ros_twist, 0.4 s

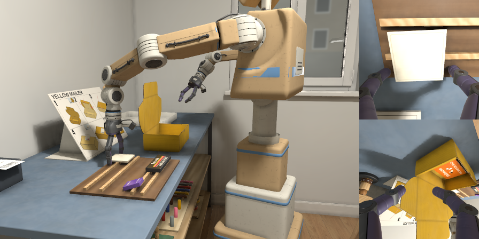R 470 -141 190, 31 59 -74, -89 46 0, 44, tips 0 -30 146, 0 30 147. L 466 412 28, 0 0 -100, -34 94 0, 96, tips 0 57 146, 0 -56 147. Base. Camera -266 1194 362, 49 -85 -18, -87 -50 -1

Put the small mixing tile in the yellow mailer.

right_twist: {linear: {x: 0.000, y: 0.000, z: 0.000}, angular: {x: 0.00, y: 0.00, z: 0.00}}
right_gripper: {position: 0.044}
right_thumb: {thumb_x: 0.000, thumb_y: 0.000, thumb_z: 0.000}
right_index: {index_x: 0.000, index_y: 0.000, index_z: 0.000}
left_twist: {linear: {x: 0.000, y: 0.000, z: 0.000}, angular: {x: 0.00, y: 0.00, z: 0.00}}
left_gripper: {position: 0.070}
left_thumb: {thumb_x: 0.000, thumb_y: -0.035, thumb_z: 0.000}
left_index: {index_x: 0.000, index_y: 0.032, index_z: 0.000}
cmd_vel: {linear: {x: 0.000, y: 0.000}, angular: {z: 0.000}}
